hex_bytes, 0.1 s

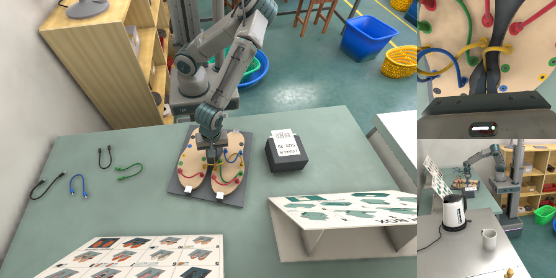R -33 690 406, 0 100 0, -99 0 -11, 3. Camera 1516, -6 82 57, 100 8 0

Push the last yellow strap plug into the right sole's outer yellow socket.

8208227A2800800800FFB
